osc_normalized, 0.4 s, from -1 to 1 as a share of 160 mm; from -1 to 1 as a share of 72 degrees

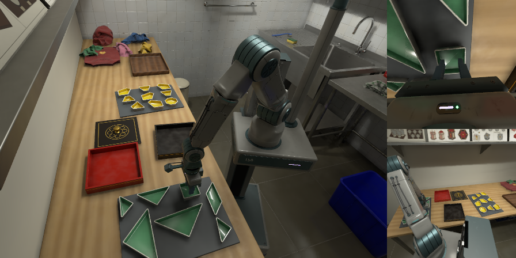R 310 -315 43, -1 0 -100, -92 -40 1, 32. Base. Camera 839 -303 802, -77 -2 -64, -8 99 6

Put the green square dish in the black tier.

[0.000, -0.002, -0.076, 0.000, 0.000, 0.000, 0.13, 0.000, 0.000, 0.000]
